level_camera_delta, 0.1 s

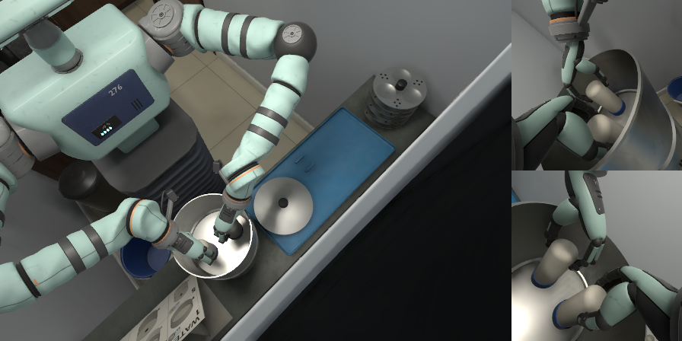R -193 733 76, 0 100 0, 82 0 -57, 40, tips 14 12 105, 18 65 105, 4 65 105. L -123 732 136, 1 100 1, 47 -1 88, 40, tips 14 -12 105, 18 -65 105, 3 -64 106. Base. Camera 989, -7 93 36, 100 7 0

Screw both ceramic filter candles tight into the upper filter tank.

R500500499500547500485t500520495i499485497m500492498 L502501501501547501485t499480496i499515498m501508498 B500500500
